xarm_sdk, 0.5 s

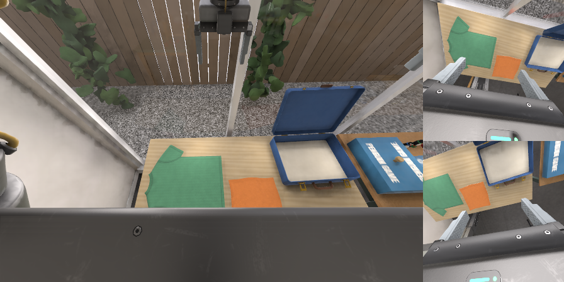R 416 -483 676, -1 0 -100, 0 -100 0, 110. L 545 -29 616, -1 0 -100, 0 -100 0, 110. Base. Head 0 58. Camera 126 0 838, 53 0 -85, 0 -100 0
right.set_servo_cartesian([415.6, -483.1, 675.7, -180.0, 0.3, 0.0])
right.set_gripper_position(850)
left.set_servo_cartesian([544.7, -29.4, 615.6, -179.9, 0.4, 0.0])
left.set_gripper_position(850)
base.move(0.0, 0.0, 0.0)
head.move(-0.1, 58.0)

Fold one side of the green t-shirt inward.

right.set_servo_cartesian([409.8, -483.1, 677.6, -180.0, 0.0, 0.0])
left.set_servo_cartesian([539.1, -29.5, 618.1, -179.9, 0.1, 0.0])
base.move(-0.8, 0.0, -0.1)
